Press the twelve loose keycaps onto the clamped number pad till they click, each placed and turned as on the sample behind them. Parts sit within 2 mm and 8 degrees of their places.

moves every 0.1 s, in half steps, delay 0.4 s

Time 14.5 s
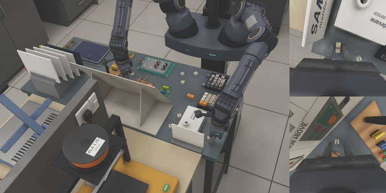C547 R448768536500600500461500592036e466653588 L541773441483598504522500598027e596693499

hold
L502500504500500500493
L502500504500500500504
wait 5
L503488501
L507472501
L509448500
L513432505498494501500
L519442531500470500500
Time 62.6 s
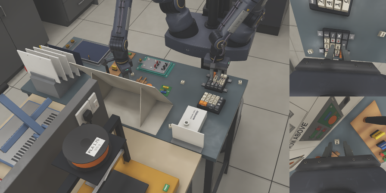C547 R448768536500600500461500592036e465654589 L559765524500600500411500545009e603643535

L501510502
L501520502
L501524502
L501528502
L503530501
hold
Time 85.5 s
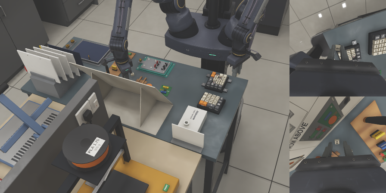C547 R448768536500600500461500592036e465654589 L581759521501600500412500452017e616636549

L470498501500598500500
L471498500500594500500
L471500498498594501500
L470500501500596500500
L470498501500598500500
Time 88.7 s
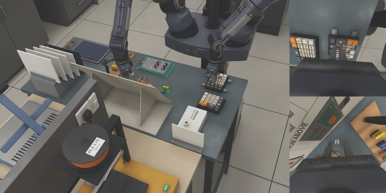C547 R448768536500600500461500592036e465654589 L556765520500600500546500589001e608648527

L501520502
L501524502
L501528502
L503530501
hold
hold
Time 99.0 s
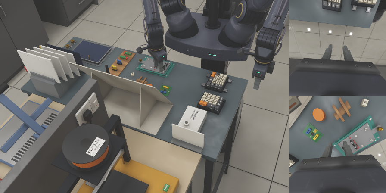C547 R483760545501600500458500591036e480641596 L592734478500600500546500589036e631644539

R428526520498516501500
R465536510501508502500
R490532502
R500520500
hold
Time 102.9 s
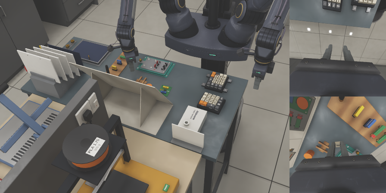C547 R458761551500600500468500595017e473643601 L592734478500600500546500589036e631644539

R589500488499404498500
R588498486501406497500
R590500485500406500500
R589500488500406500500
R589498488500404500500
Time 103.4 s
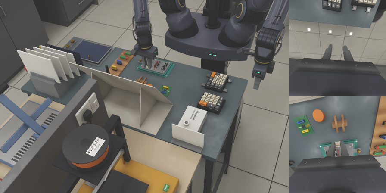C547 R481759547500600500407500538017e475642600 L592734477500600500546500589036e631644539

R588498486499406498500
R588500486499406498500
R586500487500408500500
R590500485500406500500
R588498486500404500500
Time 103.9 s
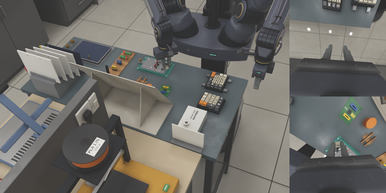C547 R506759542500600500413500451017e477645590 L592734478500600500546500589036e631644539

R588498486500404500500e514532440
R588500486499404498500
R588500486499406498500
R589500488500406500500
R589498488500406500500
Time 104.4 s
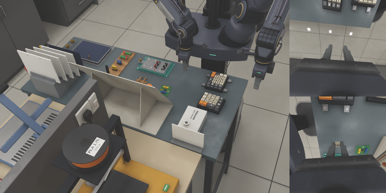C547 R529759538499600500483500401017e482651576 L592734477500600500546500589036e631644539

R586500487499406498500
R578506488499414498500
R562518491499432498500
R540528495500456500500
R519526498500478500500
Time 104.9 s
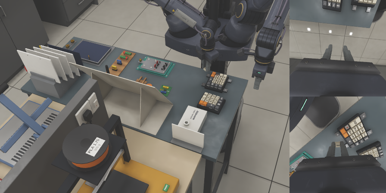C547 R553759534500600500565501424017e491661560 L593734477500600500546500589036e631644539

R505518502
R499508503499500498500
R499502503
hold
hold
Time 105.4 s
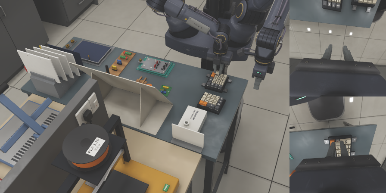C547 R563765532500600501588501453017e498668553 L593734477500600500546500589036e631644539

hold
hold
R497498503
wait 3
R500502504
R501506506500498500510
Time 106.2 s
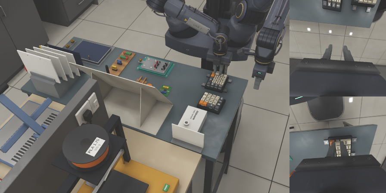C547 R563765532500600501588500453017e498668553 L592734477500600500546500589036e631644539

R500504504500498500506
R499500503
hold
hold
R499494503e496504500
R499488503498500501477e494502501
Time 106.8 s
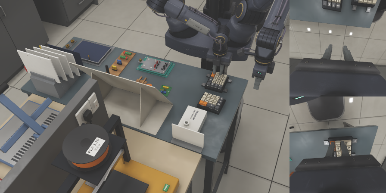C547 R563766533500600501589500454027e498669552 L593734477500600500546500589036e631644539

Re496500502
hold
hold
R500500500
R500510500
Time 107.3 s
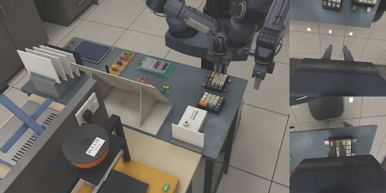C547 R563765533500600500589500454000e497669553 L592734477500600500546500589036e631644539

R499520503
R500524504
R500528504
R499530503502500499500
hold
hold
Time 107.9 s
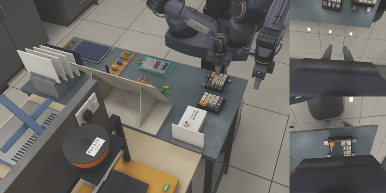C547 R563766532500600500589500454000e498669552 L592734478500600500546500589036e631644539

hold
R499516503
R499500503500500500540
R499470503500500500540
R499436503500500500540
R500416504500500500540
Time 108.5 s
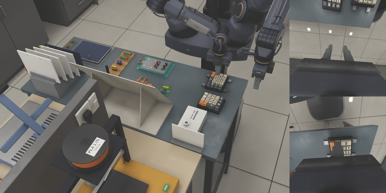C547 R563766532500600500589500454000e498670552 L592734478500600500546500589036e631645538

R500416504500500500540
R499428503500500500540
R499444503500500500539
R499462503
R499478503
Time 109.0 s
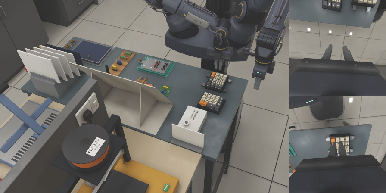C547 R563753533500600500589500454023e496662558 L593734477500600500546500589036e631644539

R499490503
hold
hold
hold
hold
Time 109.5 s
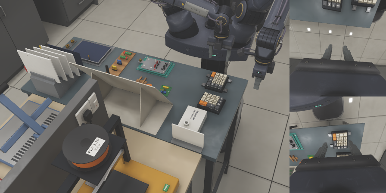C547 R563741533500600500589500454070e495659561 L593734477500600500546500589036e631644539

hold
hold
hold
hold
hold
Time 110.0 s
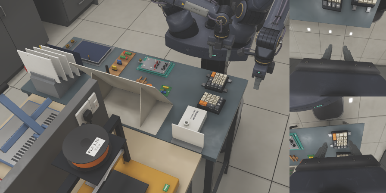C547 R563741533500600500589500454070e495659561 L592734477500600500546500589036e631644539

hold
hold
hold
hold
hold
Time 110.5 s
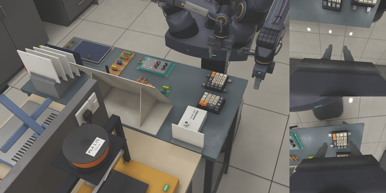C547 R563741533500600500589500454070e495659561 L592734477500600500546500589036e631644539

done
